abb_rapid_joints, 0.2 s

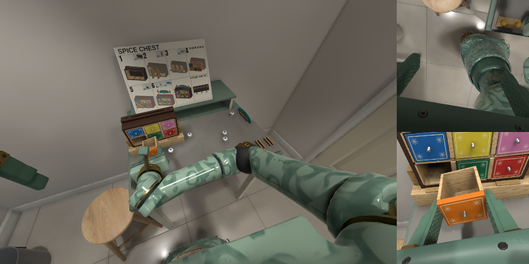R joints 60 1 -93 102 28 -124 -57, 473 76 914, 91 4 -40, 10 -98 15, 55. L joints 147 69 -109 136 161 -119 106, 307 275 1125, 0 0 -100, 0 -100 0, 110. Torso joints 312. Base. Head -16 48. Camera 152 -21 1346, 64 -18 -74, -27 -96 0
T_ROB_R: MoveAbsJ [59.6,1.3,-93.4,102.3,27.8,-123.6,-56.9], vmax, fine, tool0;
T_ROB_R: g_MoveTo 55.0;
T_ROB_L: MoveAbsJ [146.8,69.4,-109.4,136.4,160.8,-119.0,106.5], vmax, fine, tool0;
T_ROB_L: g_MoveTo 110.0;
Set_torso [311.8];
Set_base [0.0,0.0,0.0];
Set_head [-15.7,48.1];

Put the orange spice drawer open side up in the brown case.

T_ROB_R: MoveAbsJ [59.8,-4.0,-98.6,92.6,17.1,-116.5,-48.7], vmax, fine, tool0;
T_ROB_R: g_MoveTo 45.1;
T_ROB_L: MoveAbsJ [146.7,69.4,-109.4,136.5,160.7,-118.9,106.4], vmax, fine, tool0;
Set_base [0.0,0.2,0.0];
Set_head [-15.5,48.2];
